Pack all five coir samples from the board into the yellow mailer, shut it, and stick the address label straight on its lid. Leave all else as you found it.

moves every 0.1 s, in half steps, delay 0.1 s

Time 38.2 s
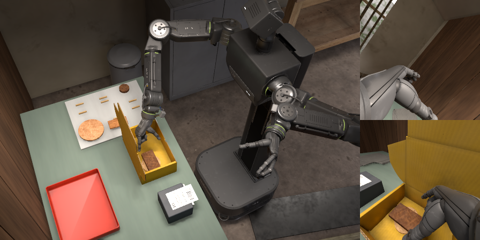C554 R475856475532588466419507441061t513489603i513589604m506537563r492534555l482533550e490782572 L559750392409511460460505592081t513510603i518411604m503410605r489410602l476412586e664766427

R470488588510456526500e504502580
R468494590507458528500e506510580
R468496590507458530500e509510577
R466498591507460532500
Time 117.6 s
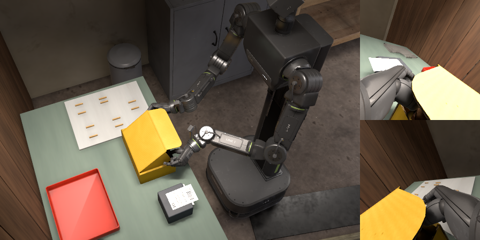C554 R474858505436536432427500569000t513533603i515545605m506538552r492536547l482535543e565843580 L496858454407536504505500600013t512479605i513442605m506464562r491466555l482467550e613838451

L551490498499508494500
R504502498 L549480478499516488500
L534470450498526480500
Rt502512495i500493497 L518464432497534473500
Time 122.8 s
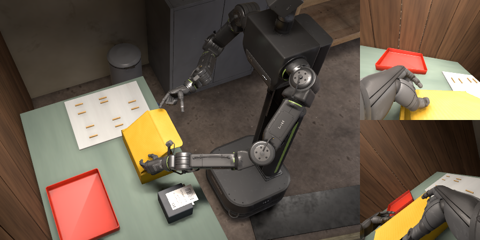C554 R503833497481532407403509523061t512489603i513589604m506537562r492534556l482533550e558838600 L475851450461560570582487556015t512480604i513442605m506463562r491466555l482467550e590809431

R563508365496462498500e454496428
R557516378494466497500e462496435
R549528397494472497500e472496448
R535540430496480500500 Lt497502500
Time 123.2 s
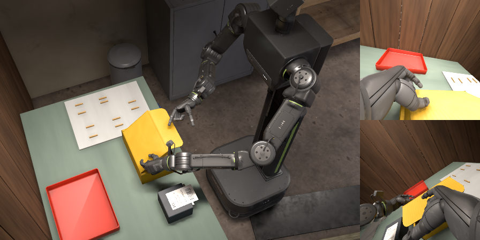C554 R512835478499530404401510505061t512489603i513589604m506537562r492534556l482533550e556839588 L475851450461560570582487556015t512480604i513442605m506463562r491466555l482467550e590809431

R521550460496490500500
R508552481494498501500
R499552490492502503500 Lt497501501
R495548491487504504500 L508500501
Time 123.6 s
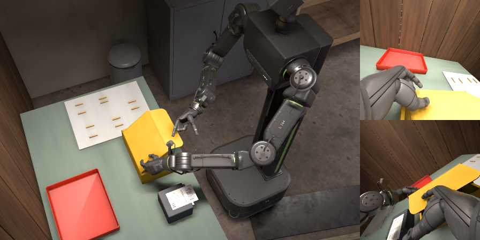C554 R514842473502526404401510501061t512489603i513589604m506537562r492534556l482533550e559841585 L475851450461560570582487556014t512479605i513442605m506463562r491466555l482467550e590809431

R491548491487504506500 L508500501
R487546488485504506500 Lt498502500
R481544488485504506500 Lt499502500
R480540485485502506500i499502499
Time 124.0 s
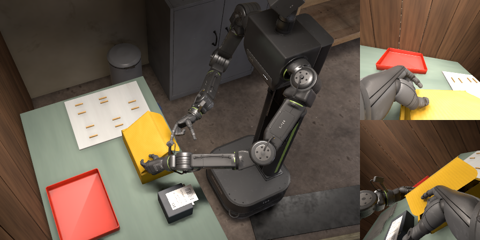C554 R512848472499518402400507502060t512489603i514587604m506537562r492534556l482533550e568844582 L475851450461560570582488556014t511479605i513442605m506463562r491466555l482467550e590809431

R476536485487502504500i499503499
R472530484492502503500 Lt500502500
R470526484494502501500i498505498 L508500501
R474524485i498506497 L512502503498500502500t499504500
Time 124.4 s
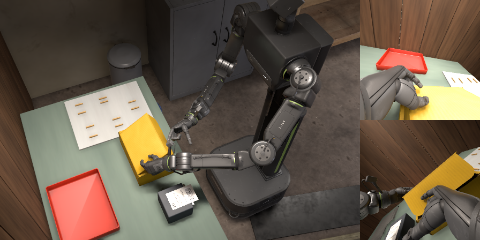C554 R507853470498512401400505503059t512489603i513585605m506537562r492534556l482533550e572845576 L475851450461560570582488556012t513477605i513442605m506463562r491466555l482467550e590809431

R481526488i499506497 L514506504494500503500
R495532493 L517512506489500507500t498506500
R506538499i500505498 L519514508485500508500
R516542502i500504499 L521518509485500508500t496507500
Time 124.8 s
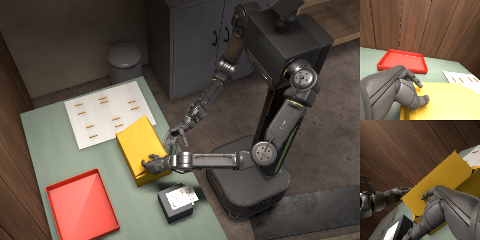C554 R505857469497511401400504503059t512489603i514585604m506537562r492534556l482533550e575845572 L476852451459562567582492557010t516475603i513442605m506463562r491466555l482467550e592810431

R520542504i499503500 L521522511485502508500t494509501
R527530507i498501500 Lt492512502
R533516510i498499500 L515518510492502503500t489514502
R545508514 Lt486516503
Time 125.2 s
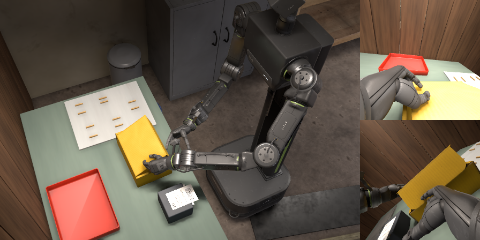C554 R508862470497512401400505503058t512489603i512584605m506537562r492534556l482533550e580846571 L478854451458565563583498556011t517476603i513442605m506463562r491466555l482467550e594811430

R552502517i500499500 Lt488513501
R545500514 Lt491509500
Ri501499501 Lt494506500
R516500502i501505500 Lt496504500
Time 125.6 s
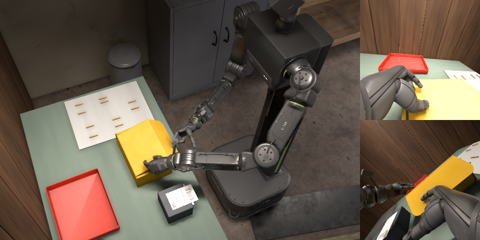C554 R515862473497512401400505503058t512489603i512583605m506537562r492534556l482533550e586847574 L478855452458565563583500556020t508485605i513442605m506463562r491466555l482467550e594812431

R508502499i500506499 Lt498502500
Ri500505499 Lt499500500
Lt500499500
Lt501497500
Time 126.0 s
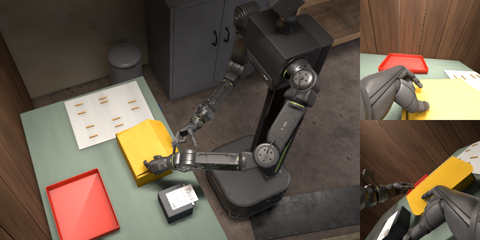C554 R515862473497512401400505503061t512489603i513588604m506537562r492534556l482533550e586847574 L478855451458566563583499556021t508486605i513442605m506463562r491466555l482467550e594812430

Lt502496500
R504502501 Lt502495500
R502504502 Lt503496500
Lt503497500
